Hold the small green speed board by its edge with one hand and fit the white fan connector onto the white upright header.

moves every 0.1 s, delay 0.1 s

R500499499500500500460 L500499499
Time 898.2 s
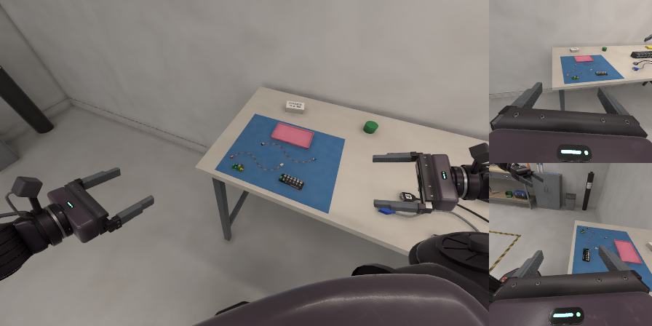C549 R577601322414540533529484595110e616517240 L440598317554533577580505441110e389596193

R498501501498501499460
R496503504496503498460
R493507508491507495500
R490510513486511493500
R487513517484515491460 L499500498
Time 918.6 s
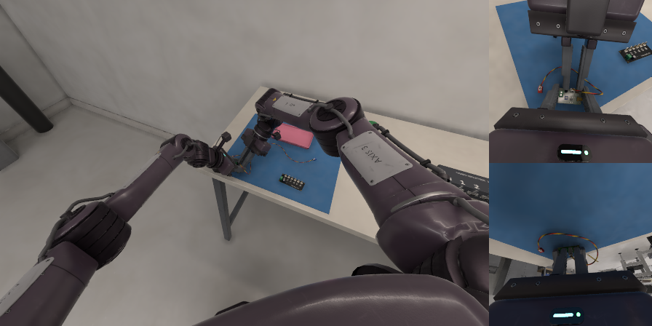C550 R498656379450580467555500417017e548567328 L498658380558572539555500417044e437588283

R502496498
R504491499
R509480502
R514470506
R518461509
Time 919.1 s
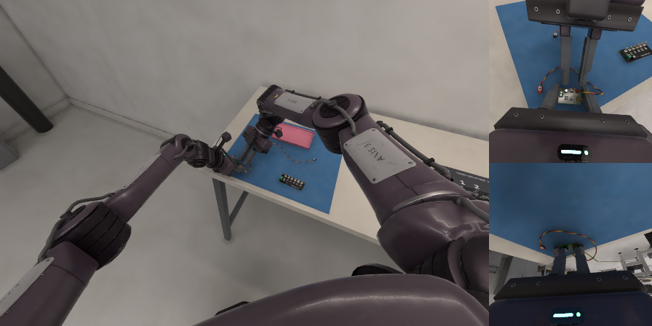C550 R501652380450580467555500417017e549564329 L498658380558571539555500417044e437588283

R521455511 L499500497
R522452512 L499499497499498501500
R521455511 L499498497499496501500
R516465507 L499496497499491501500
R509478502 L498495498499485502500
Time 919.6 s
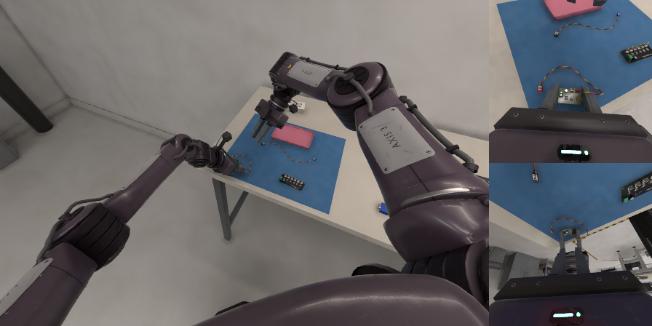C550 R512628388450580467555500417017e552551329 L498658379556573539558500418044e436589282

R504489499 L498497499499481502500e496516489
L498498500500479501500
L498499500501479500500
L498499499501479499500
L498500499502482499500
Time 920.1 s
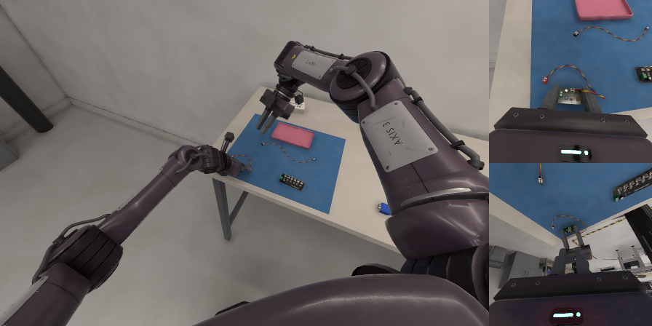C550 R515623390450580467555500417017e552548329 L497657380538574555582500443044e432598275

L498502499502486499500
L498503499502491499500
L499502499501495499500
L499501499501498500500
hold
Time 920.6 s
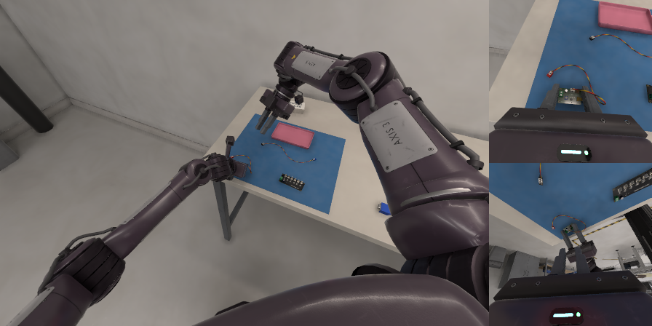C550 R515623390450580467555500417017e552548329 L496658380525572565593500464044e432602272

hold
L499501499499500500522
hold
hold
L499501498500501500500
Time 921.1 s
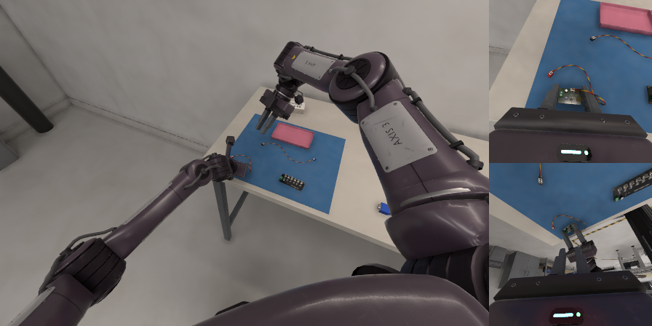C550 R515623390450580467555500417017e552548329 L496658380525572565594500465044e432602272

hold
L497501500
R499499498 L497500500
L497497498
L497491495
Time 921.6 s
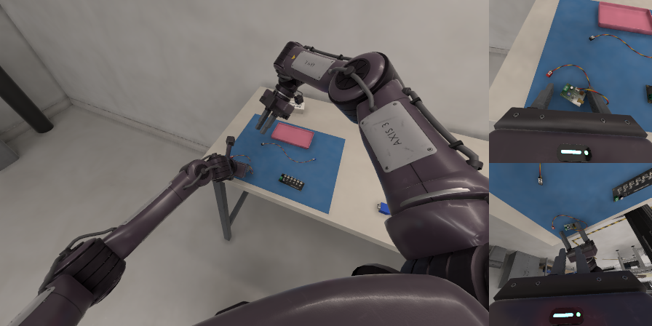C550 R515623390450580467555500417017e552548330 L496658380525572565593500464066e432602272

L496480488
L494471482e486504492
L492467477e485506489
L491468475
L492474481
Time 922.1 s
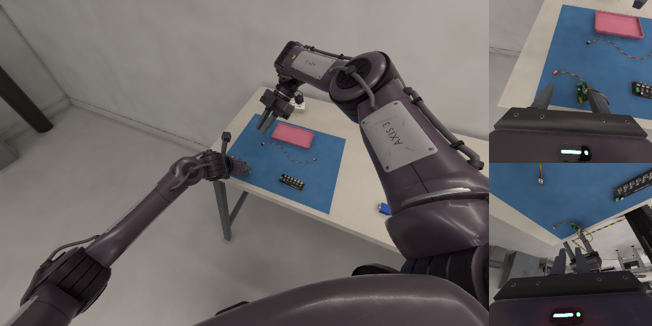C550 R515623390450580467555500417017e552548329 L494647373525572565593500464066e425604267

L495483487
L497492493
L499497497
hold
hold
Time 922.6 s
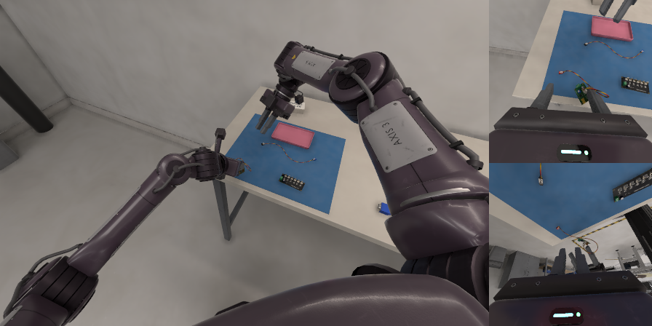C550 R515623390450580467555500417017e552548329 L491639367525572565593500464066e421605265

hold
hold
hold
hold
hold
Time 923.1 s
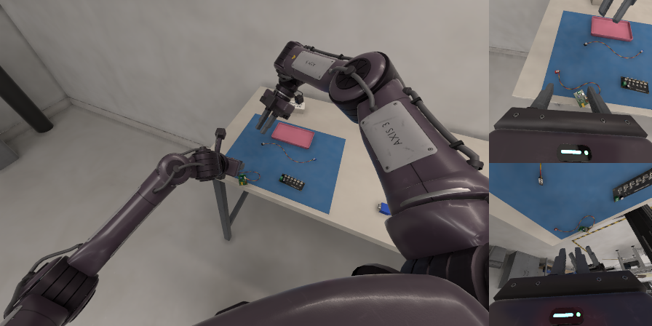C550 R515623390450580467555500417017e552548329 L491639367525572565593500464066e421605265

hold
hold
R498501494504498499528 L495496493
R496504491508495499500 L490492485
R494507486514491498500 L483487475
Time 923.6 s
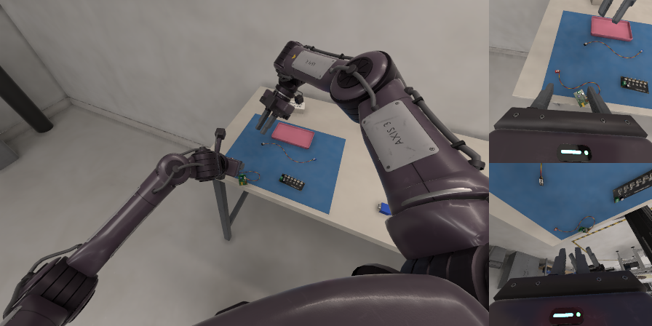C550 R514623389451581468556502417017e553547329 L491639366525572565593500464066e420605264

R492510481519487496500 L478482468
R490509479522483495500 L475479464e483507478
R489511479523481493500 L473479461
R487512479523480492500 L472480462
R487513479523479491500 L473481465
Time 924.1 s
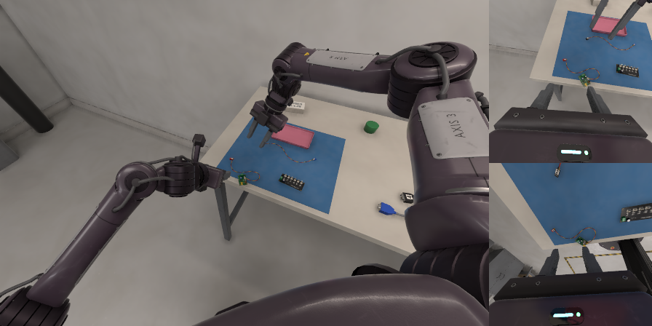C550 R510629381464592488577522440045e573542326 L479629349525572565593500464066e410609253

R488513479522479489500 L480485472
R489513479521479488500 L487490481
R489514480520479487500 L493495490
R489514480518480486500
R490515483516482487500e477504507
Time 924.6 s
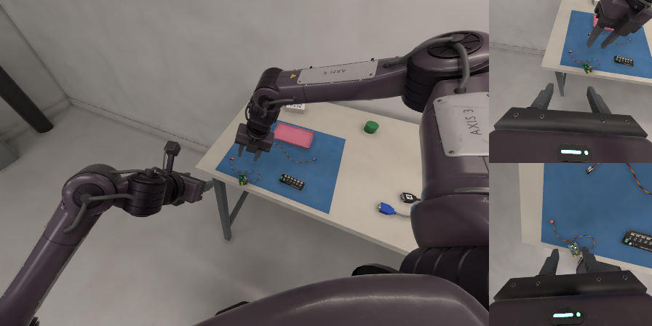C550 R503637370483597517597519486045e575538325 L470622337525572565593500464066e404608246

R491518487513485488500e479510507
R494521493508490492500e478513507
R497522499504495495500
R499518502
R500512501
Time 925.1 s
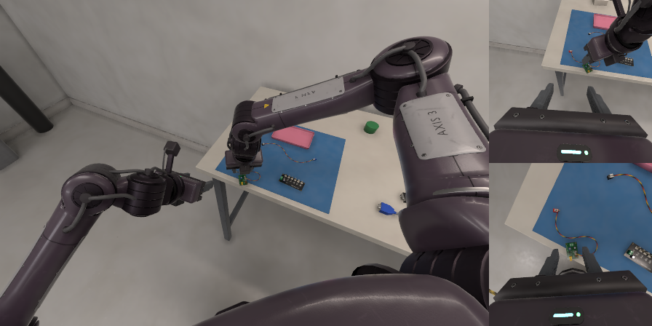C550 R499648365496594534599500512045e564542328 L470622337525572565593500464066e404608246

R500505500 L501499499
hold
hold
hold
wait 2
R501499501
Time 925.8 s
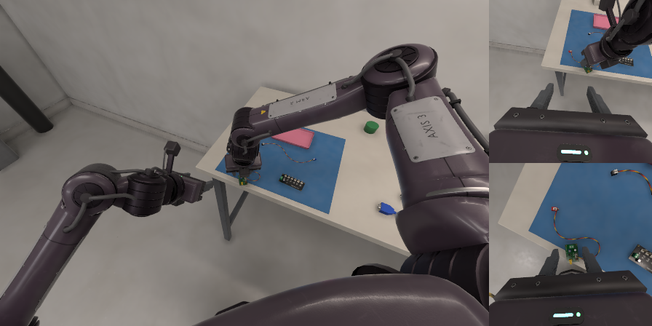C550 R499651366496594534599500512045e563544329 L470622337525572565593500464066e404608246

hold
hold
hold
R500503500501499500496
R500506501
